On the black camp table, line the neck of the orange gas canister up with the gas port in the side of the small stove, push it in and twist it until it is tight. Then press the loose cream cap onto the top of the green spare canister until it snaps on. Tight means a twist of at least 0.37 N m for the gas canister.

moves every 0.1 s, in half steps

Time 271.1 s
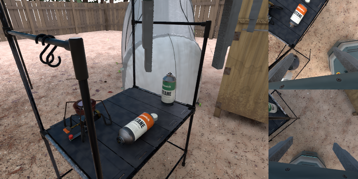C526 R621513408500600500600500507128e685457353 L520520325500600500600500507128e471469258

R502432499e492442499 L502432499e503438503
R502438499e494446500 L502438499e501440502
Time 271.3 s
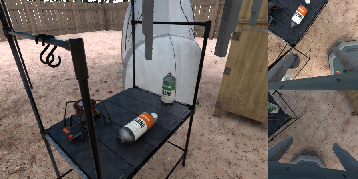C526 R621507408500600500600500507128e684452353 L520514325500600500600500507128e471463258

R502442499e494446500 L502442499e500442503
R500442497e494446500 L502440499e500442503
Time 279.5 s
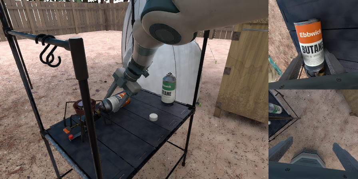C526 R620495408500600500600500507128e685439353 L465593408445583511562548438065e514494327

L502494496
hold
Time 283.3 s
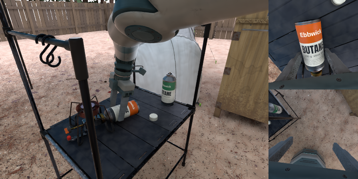C526 R620495408500600500600500507128e685439353 L474596393480598499553510416074e503492318

L499496498512500511500
L497494500523500517500
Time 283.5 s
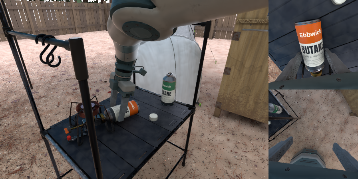C526 R620495408500600500600500507128e685439353 L474596393478598501553513416074e501491317

L499494498530500519500
L500496500534500521500
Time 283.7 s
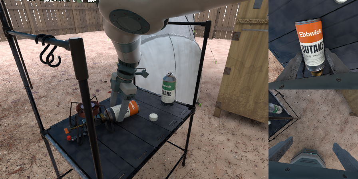C526 R620495408500600500600500507128e685439353 L473596393472596509552523417074e497488314

L503496500534500521500
L504496502533500519500
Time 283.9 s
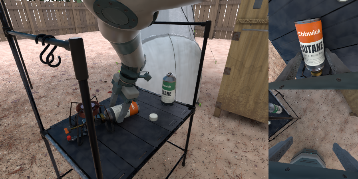C526 R620495408500600500600500507128e685439353 L473596393466592518550534420074e494486310

L504496502529500517500
L503496500522500513500
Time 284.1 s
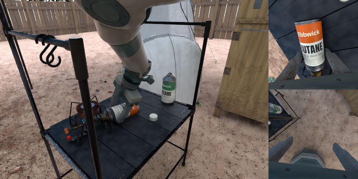C526 R621495408500600500600500507128e685439353 L473596394462589526548543424074e491485307

L502496499
hold
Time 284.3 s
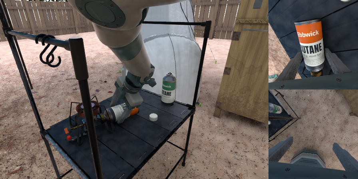C526 R620495408500600500600500507128e685439353 L473596393459586530547548426074e490485306

hold
hold
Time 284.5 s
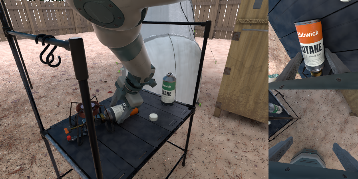C526 R620495408500600500600500507128e685439353 L473596394459586531547549426074e490485306

hold
hold
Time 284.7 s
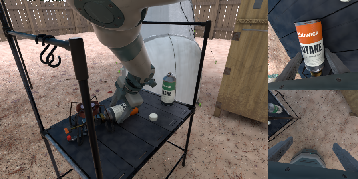C526 R620495408500600500600500507128e685439353 L473596394459586531547549426074e490485306

hold
L500496500
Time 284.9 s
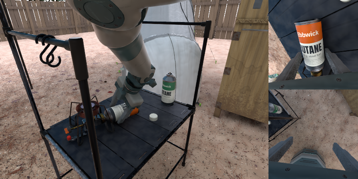C526 R620495408500600500600500507128e685439353 L473596394459586531547549426074e490485306

hold
hold
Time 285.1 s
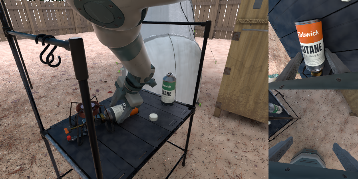C526 R620495408500600500600500507128e685439353 L473596394459586531547549426074e490485306

hold
L502498499500500500460
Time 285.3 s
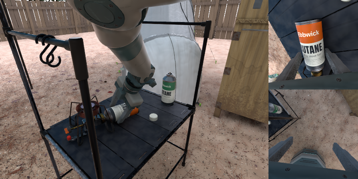C526 R620495408500600500600500507128e685439353 L473596394459586531547549426074e490485306

L502498499500500500460
L502498499501500502460
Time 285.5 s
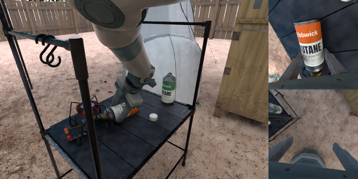C526 R620495408500600500600500507128e685439353 L473596394459586531547549426064e490486306

L502496499501500502490
L502496499500500500490
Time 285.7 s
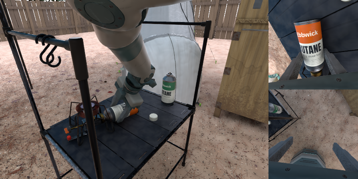C526 R620495408500600500600500507128e685439353 L473596394459586531547549426065e490486306

L502496499492500494490
L500496497482500489500
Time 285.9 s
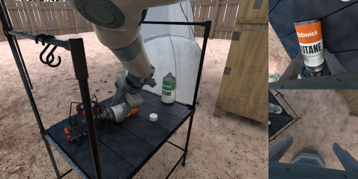C526 R620495408500600500600500507128e685439353 L473596394460586530547548426065e491485306

L502498496474500483500
L502498496470500481500
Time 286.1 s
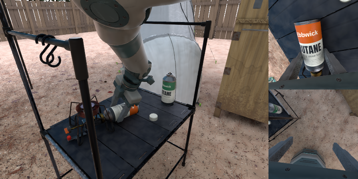C526 R621495408500600500600500507128e685439353 L473596394464590524549540423065e492485308

L502498496467500481500
L503498497467500481500
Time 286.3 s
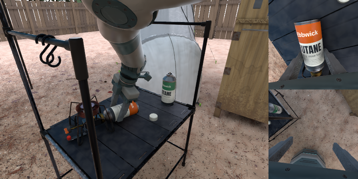C526 R621495408500600500600500507128e685439353 L473596393470594515551529419065e495486311

L505498496471502483500
L505496496476502484500
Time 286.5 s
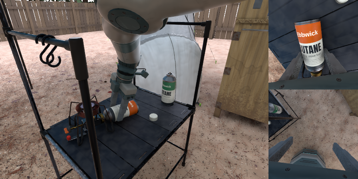C526 R620495408500600500600500507128e685439353 L473596393475597506553519417065e499489315

L506496498484502490500
hold
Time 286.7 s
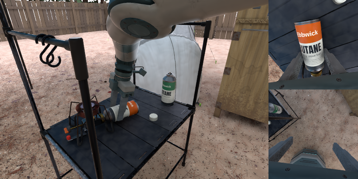C526 R620495408500600500600500507128e685439353 L473596393479598500553511416065e502491318

hold
L503496497500500500500
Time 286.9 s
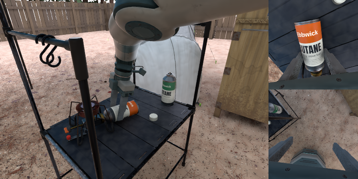C526 R620495408500600500600500507128e685439353 L473597393479598499553510416065e503492319

hold
hold
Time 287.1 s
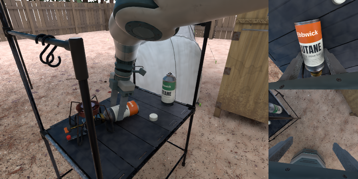C526 R620495408500600500600500507128e685439353 L473597393479598499553510416065e503491319

L502496499
L502496499500500500510
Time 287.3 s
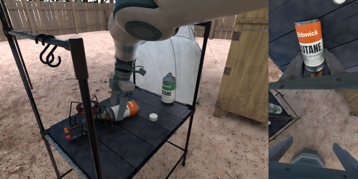C526 R621495408500600500600500507128e685439353 L473597393479598499553510416065e503491319

hold
hold
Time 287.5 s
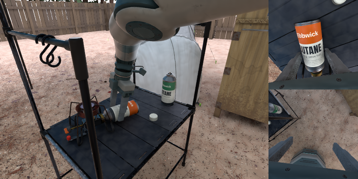C526 R621495408500600500600500507128e685439353 L474597393480598499553510416075e503492319

L499496498508500506500e489486491
L499496498519500513500
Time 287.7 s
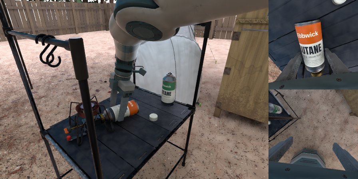C526 R621495408500600500600500507128e685439353 L474597393479598500553511416075e503491319

L499494498527500519500
L502494499533500519500
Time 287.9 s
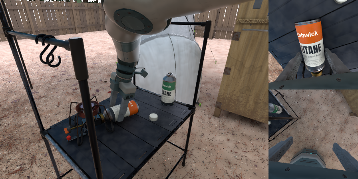C526 R620495408500600500600500507128e685439353 L473596393474596507552520417075e499487315

L503496500533500519500
L503496500533500519500e466498458
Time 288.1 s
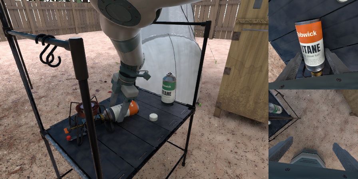C526 R620495408500600500600500507128e685439353 L473596393468593516551531419075e495485312

L504496502531500518500
L503496500527500516500
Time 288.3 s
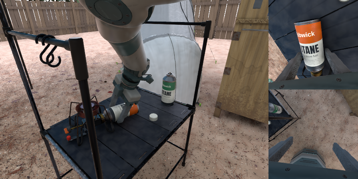C526 R620495408500600500600500507128e685439353 L473596393463590524549541423075e492485308

L504494502519500510500
hold
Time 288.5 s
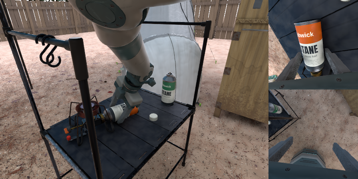C526 R620495408500600500600500507128e685439353 L473596394460587530547548426075e490485306

hold
hold
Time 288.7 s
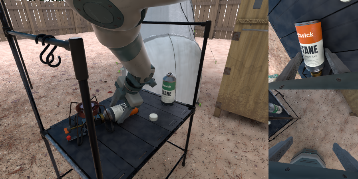C526 R620495408500600500600500507128e685439353 L473596394459586531547549426075e490485306

hold
L499498498500500500460
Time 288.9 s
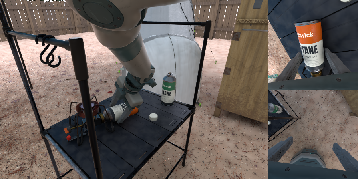C526 R620495408500600500600500507128e685439353 L473596394459586531547549426075e490485306

L499498498500500500460
L500496500500500500460
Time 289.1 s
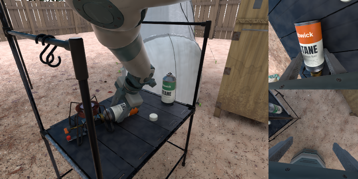C526 R620495408500600500600500507128e685439353 L473596394460586531547549426065e490486306

L502496499501500502490
L502496499498500501490
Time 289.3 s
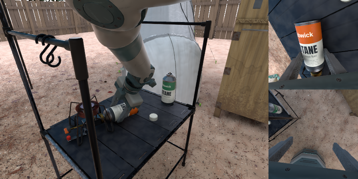C526 R621495408500600500600500507128e685439353 L473596394459586531547549426065e490486306

L500498497492500497490
L500498497482500489500
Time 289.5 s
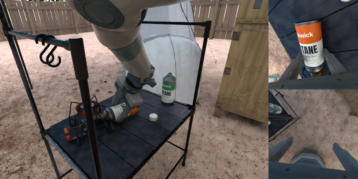C526 R620495408500600500600500507128e685439353 L473596394460586530547548426065e490486306

L500498497473500484500
L502498496469500482500
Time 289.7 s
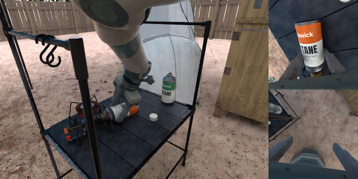C526 R621495408500600500600500507128e685439353 L473596394464590524549540423065e492485308

L502498496467500481500
L505498496467500481500
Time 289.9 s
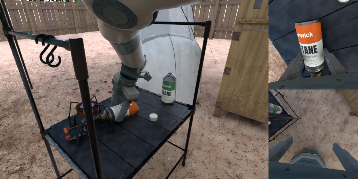C526 R621495408500600500600500507128e685439353 L473596393469594515551529419065e495486311

L505498496470502481500
L505498496476502484500
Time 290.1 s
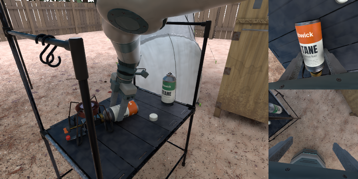C526 R620495408500600500600500507128e685439353 L473596393475597506553518417065e499489315

L506496498485502489500
hold
